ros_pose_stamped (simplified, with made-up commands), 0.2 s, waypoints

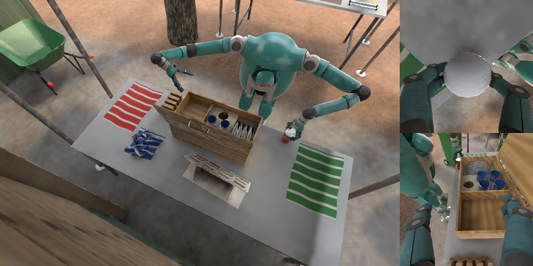R 391 -445 368, 1 85 -53, 100 0 1, 126, tips 0 -75 146, 12 74 147, -12 74 147. L 317 305 89, 10 -11 -99, -72 -70 0, 61, tips 0 42 145, 12 -38 146, -12 -36 146. Base. Camera 1209 67 1382, -43 -23 -87, -42 91 -3
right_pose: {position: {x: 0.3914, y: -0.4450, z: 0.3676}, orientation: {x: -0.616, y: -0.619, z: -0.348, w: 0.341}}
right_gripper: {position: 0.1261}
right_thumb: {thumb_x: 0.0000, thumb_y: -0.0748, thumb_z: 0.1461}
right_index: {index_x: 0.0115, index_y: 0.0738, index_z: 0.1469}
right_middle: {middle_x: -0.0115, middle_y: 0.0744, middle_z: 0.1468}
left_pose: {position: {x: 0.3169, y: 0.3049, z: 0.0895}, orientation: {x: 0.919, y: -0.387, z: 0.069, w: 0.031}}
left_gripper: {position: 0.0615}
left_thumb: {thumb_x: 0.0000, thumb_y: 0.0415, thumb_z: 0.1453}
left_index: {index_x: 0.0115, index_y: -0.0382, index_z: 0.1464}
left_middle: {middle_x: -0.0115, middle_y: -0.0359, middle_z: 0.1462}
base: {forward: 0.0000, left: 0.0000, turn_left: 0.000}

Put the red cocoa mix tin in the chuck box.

right_pose: {position: {x: 0.3915, y: -0.4448, z: 0.3680}, orientation: {x: -0.618, y: -0.618, z: -0.347, w: 0.341}}
right_index: {index_x: 0.0115, index_y: 0.0745, index_z: 0.1470}
right_middle: {middle_x: -0.0115, middle_y: 0.0743, middle_z: 0.1469}
left_pose: {position: {x: 0.3173, y: 0.3045, z: 0.1092}, orientation: {x: 0.917, y: -0.391, z: 0.071, w: 0.030}}
left_gripper: {position: 0.0465}
left_thumb: {thumb_x: 0.0000, thumb_y: 0.0159, thumb_z: 0.1395}
left_index: {index_x: 0.0115, index_y: -0.0176, index_z: 0.1424}
left_middle: {middle_x: -0.0115, middle_y: -0.0154, middle_z: 0.1422}
base: {forward: 0.0001, left: 0.0001, turn_left: 0.000}
